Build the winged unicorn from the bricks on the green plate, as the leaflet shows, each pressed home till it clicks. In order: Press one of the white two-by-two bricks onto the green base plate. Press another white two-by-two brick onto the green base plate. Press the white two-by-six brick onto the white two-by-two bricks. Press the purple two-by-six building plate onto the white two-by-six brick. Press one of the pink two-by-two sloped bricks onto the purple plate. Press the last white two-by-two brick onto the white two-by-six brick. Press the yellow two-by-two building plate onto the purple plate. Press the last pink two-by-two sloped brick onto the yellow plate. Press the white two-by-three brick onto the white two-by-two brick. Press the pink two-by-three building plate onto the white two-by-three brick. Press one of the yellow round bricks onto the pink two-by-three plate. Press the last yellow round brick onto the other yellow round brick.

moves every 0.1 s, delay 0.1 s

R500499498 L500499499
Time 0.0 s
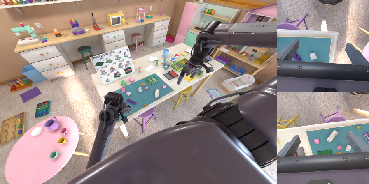C553 R578614357500600500412500452110e606519292 L472646305500600500413500452110e453625223 E471553

L496499497501499500500
L490499494502497500500
L481500491503494499500
L472500488504491499500
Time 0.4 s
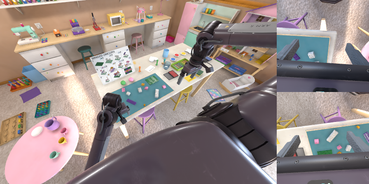C553 R578614357500600500412500452110e606519292 L469646304500600502414501449110e452626221 E471553

L463500483505488499500
L455499480507485500500
L448499477508483500500
L444500476508482500500
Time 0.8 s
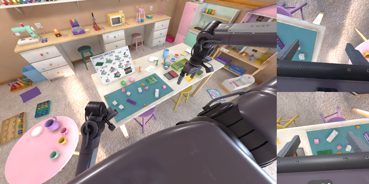C553 R578614357500600500412500452110e606519293 L449646295500599512428508431110e446627205 E471553

L444500477507482501500
L447499478507483502500
L454499481506486502500
L463500484505488502500
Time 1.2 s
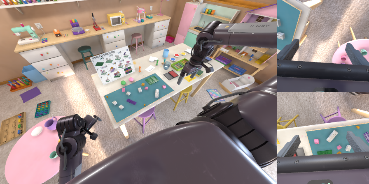C553 R578614358500600500412500452110e606519293 L427646286494597522447516417110e448626192 E471553

L473500488504491502500
L481500491503494502500
L489500494
L496500497
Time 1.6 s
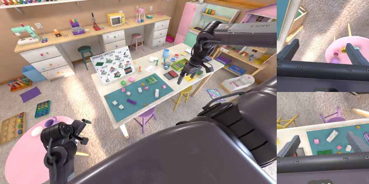C553 R578614358500600500412500452110e606519293 L418646283490596526455518412110e450625189 E471553

hold
hold
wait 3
L499499498
hold
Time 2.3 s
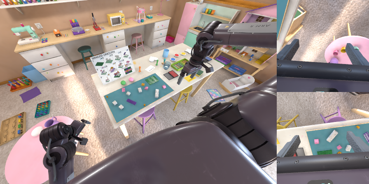C553 R578614358500600500412500452110e606519293 L418646283490596525455518412110e450625188 E471553

hold
hold
B501498504
B502491515
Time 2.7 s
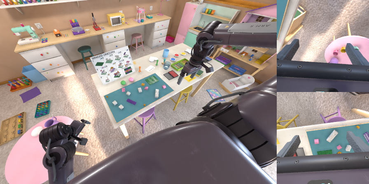C553 R578614358500600500412500452110e606519293 L418646283490596525455518412110e450625189 E471553

L500500499 B505483530
B508475544
B511468555
L501500501500499500500 B512463563
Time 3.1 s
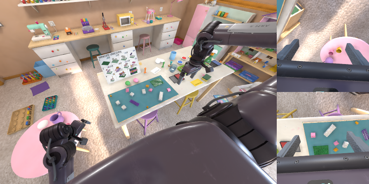C553 R579614358500600500412500452110e607519291 L418646283490596525455518413110e448625190 E471553

B513460569
B514459571
B514460570
R498498498 B513463566
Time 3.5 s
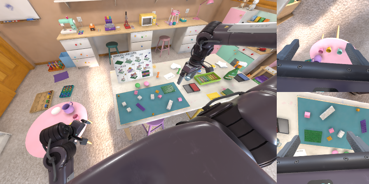C553 R578614358500600500412500452110e606519289 L417646282489596525456518412110e447625188 E471553

B511467559
B509472549
B507479537
B504487523
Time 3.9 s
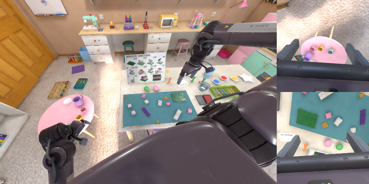C553 R578614357500600499412500452110e606519290 L417646282489596525456518412110e448625187 E471553

hold
hold
hold
hold
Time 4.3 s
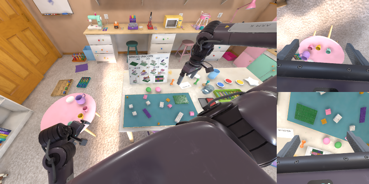C553 R578614357500600500412500452110e606519293 L417646282490596525456518412110e450625188 E471553

hold
hold
hold
hold
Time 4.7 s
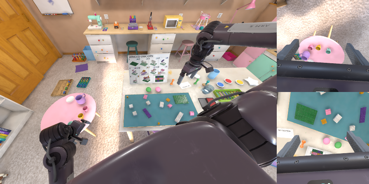C553 R578614358500600500412500452110e606519293 L418646282489596525456518412110e450625188 E471553

hold
hold
R500500498
R500505499e500507502 L500506499e499506501
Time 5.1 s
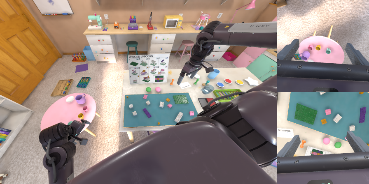C553 R578614358500600500412500452110e606519293 L418646282489596525456518412110e450625188 E471553

R500513499e499515502 L500514499e499515501
R499520498e499521502 L500521499e499521501
R499522498e500523501 L499522499e499522501
R500519498e500522501 L499520499e499521501
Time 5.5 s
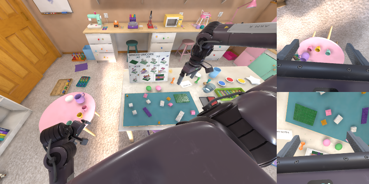C553 R578615358500600500412500452110e606518293 L418647282489596525456518412110e450624188 E471553

R500513499e499516501 L499514498e498518502
Le498509502
L500500499
hold
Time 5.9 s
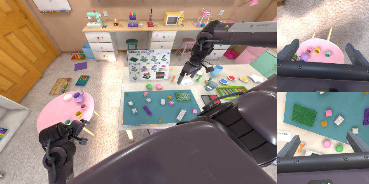C553 R578614358500600500412500452110e606519293 L417646282489596525456518412110e450625188 E471553

hold
R500500498
E502499
E513491
E526482
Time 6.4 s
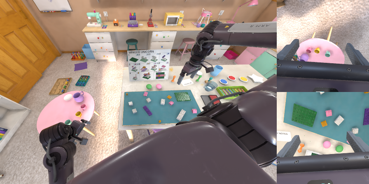C553 R579614358500600500412500452110e606519293 L418646283489596525456518412110e449625188 E471553

E529479
hold
hold
hold
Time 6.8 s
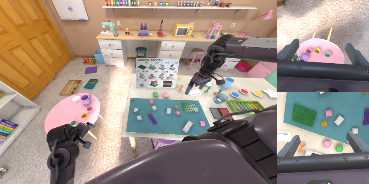C549 R591615348500600500408500461110e612521281 L423648290492596526447518417110e445627193 E477549

hold
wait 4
R500500498
R502503496500502500500
R503507494500503501500e506509497
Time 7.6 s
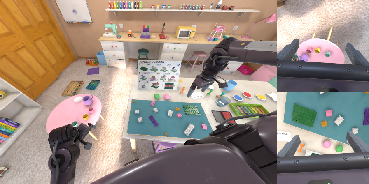C548 R593616347500600500407500462110e613521279 L424648291492596526446518418110e445627193 E478548

R504511493500503501500e508514497
R504515491500504501500e509516496
R502519490500505502500e510519495
R498522489500505502500e509522497
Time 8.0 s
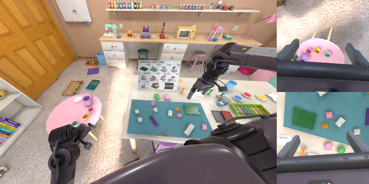C548 R595621344498600500406498467110e616526278 L424648291492596526446518418110e445627193 E478548

R494525488499504502500e509525498
R490526489499503502500e508527500
R486527490499502502500e506529503
R481528491499501502500e503529507
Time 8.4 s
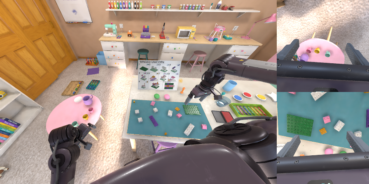C548 R592632340495600499404495473110e620536276 L424648291492596526446518418110e445627193 E478548

R477526493499500501500e501529510
R474523494499498500500e499525512
R473520496500497500500e498523514
R473518497500496499500e495520515
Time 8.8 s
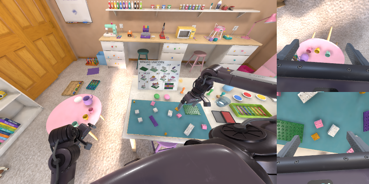C548 R583644338493600497404493473110e620548280 L424648291492596526446518418110e445627193 E478548

R474514500501495499500e494516517
R477512499501495498500
R480508501502495497500
R483505501502495497500e493509513
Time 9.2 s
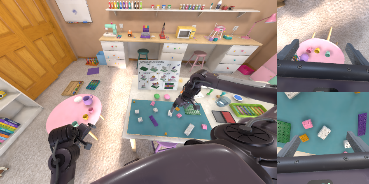C548 R572651337495600497406495466110e618555286 L424648291492596526446518418110e445627193 E478548

R486503501502496498500e494506512
R490502501501496498500e494501510 Le500500501
R493500501501497499500
R496499501
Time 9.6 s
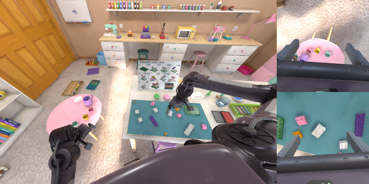C548 R566653338499600499408499460110e615558291 L424648291492596526446518418110e445627193 E478548

hold
R500499499500500499500
hold
R499499499
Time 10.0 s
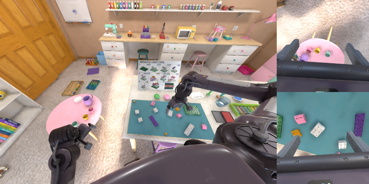C548 R565653339500600500409500459110e615558292 L424648291492596526446518418110e445627193 E478548

hold
hold
R499499498
R499498497
hold
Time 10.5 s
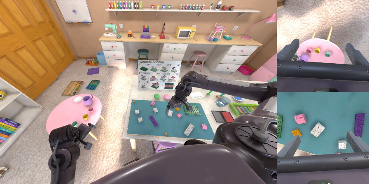C548 R565653339500600500409500459110e615558292 L424648291492596526446518418110e445627193 E478548

hold
hold
R495501502500500500460
R490503505500500500460
R484506508500500500460
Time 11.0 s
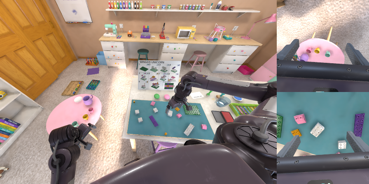C548 R564653339500600500409500459110e614558293 L424648291492596526446518418110e445627193 E478548

R478508511
R471512515501500500460e480508526
R467516518501500500460e473512530
R467518519500500500469e472513528
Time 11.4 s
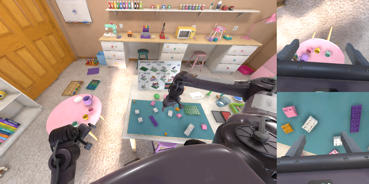C548 R553658345500600500409500459068e605563304 L424648291492596526446518418110e445627193 E478548

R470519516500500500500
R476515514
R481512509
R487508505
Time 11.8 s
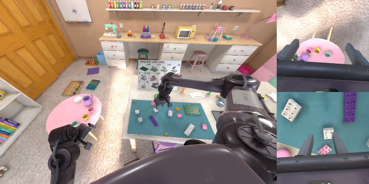C548 R543665352500600499409500459044e597567311 L424648290492596526446518418110e445627193 E478548

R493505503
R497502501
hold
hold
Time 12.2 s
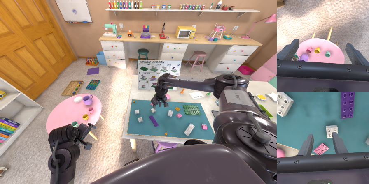C548 R539668354500600500409500459044e593569314 L425648290492596526446518418110e445627193 E478548

hold
R494499498
R487500497
R479501496500499500500
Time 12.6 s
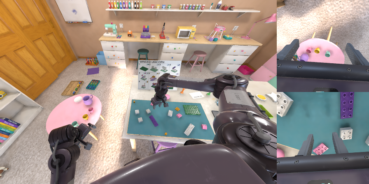C548 R538668354500600500409500459044e592569314 L424648290492596526446518418110e445627193 E478548

R473502496
R473502495500499500500
R477502495500499500500
R484501496
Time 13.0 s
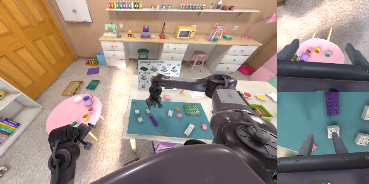C548 R527670352500600500409500458044e584572318 L425648290493596526446518418110e445627193 E478548

R490500497
hold
R499500499
hold
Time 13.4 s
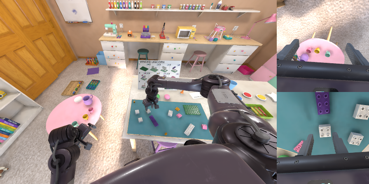C548 R523670351500600500410500457044e583573319 L425648290492596526446518418110e445627193 E478548

hold
R497505498
R495511497
R496517498
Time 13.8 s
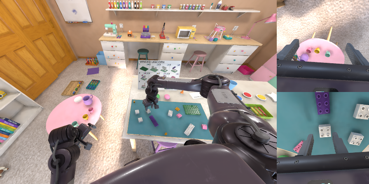C548 R522671352500600500410500457044e582573319 L425648290492596526446518418110e445627193 E478548

R498519499
R499515499
R500508499501500500460
R500503499501500500460
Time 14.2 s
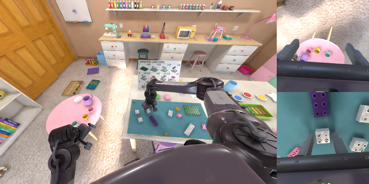C548 R521679351500600500410500457044e579577319 L425648290492596526446518418110e445627193 E478548

R500500499500500500460
hold
R499499499500500500466
hold
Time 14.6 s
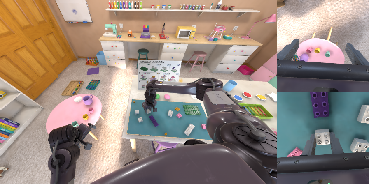C548 R521680351500600500410500457031e579577319 L425648290492596526446518418110e445627193 E478548

R500498499
R500493499
R502487499
R511481499500497500500e511487499
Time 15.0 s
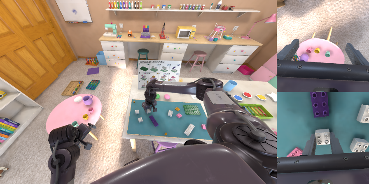C548 R521678351500600500410500457031e580576319 L425648290492596526446518418110e445627193 E478548

R522478500500493500500
R537480501500487500500
R550485501500483500500
R559488501500480500500
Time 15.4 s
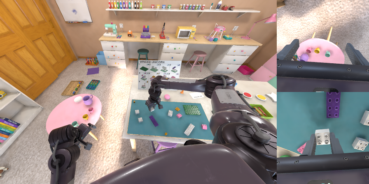C548 R534670352500600500417500445031e593569314 L425648290493596526446518418110e446627193 E478548

R563491502500478500500
R564494502500478500500
R565496502500478500500
R565498502500477499500
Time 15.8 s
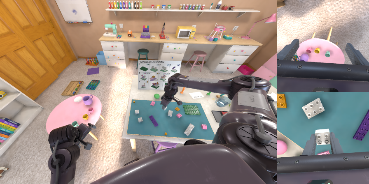C548 R561667353500600500439500421031e607563303 L424648291492596526446518418110e445627193 E478548

R565499502500477499500
R565502502500477500500
R564504501501478500500
R557507501501480499500
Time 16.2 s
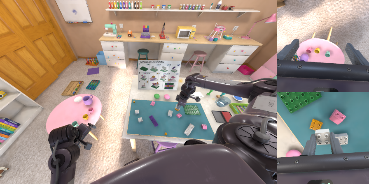C548 R586667355500600499465499406031e612561296 L424648291492596526446518418110e445627193 E478548

R549509501500482499500
R535512501500487500500
R523513501501491500500
R511511499
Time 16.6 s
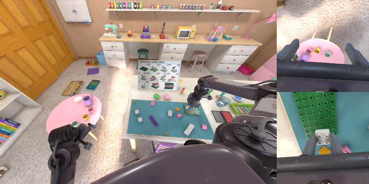C548 R609672356500600500491500400031e613561294 L424648291492596526446518418110e445627193 E478548

R503507498500498500500
R500503498
hold
hold
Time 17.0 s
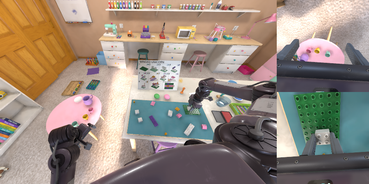C548 R611676355500600500495500400031e613562295 L424648291492596526446518418110e445627193 E478548

hold
R497499502
R495500504e495500507
R496501502
R498501500
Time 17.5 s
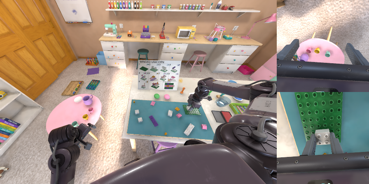C548 R610676357500600500495500400031e612562296 L424648291492596526446518418110e445627193 E478548

R499502498
R499501499
R500501499
R500502499
